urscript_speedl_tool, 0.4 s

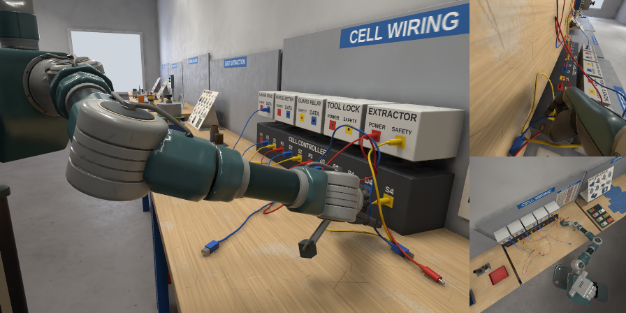R 287 288 586, 84 50 21, -24 -1 97, 6, tips 15 32 125, 15 62 125, 6 44 74, -9 40 64, -21 39 57. Base. Camera 339, 0 25 97, 100 -1 0

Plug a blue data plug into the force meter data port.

speedl(in_tool([0.000, -0.001, 0.004, 0.00, 0.00, 0.00]), a=5)
rq_move(235)
set_thumb([0.000, 0.004, 0.001])
set_index([0.003, -0.004, 0.002])
set_middle([0.000, 0.000, 0.000])
set_ring([0.000, 0.000, 0.006])
set_little([-0.001, 0.000, 0.004])
set_base([0.000, 0.000, 0.000])
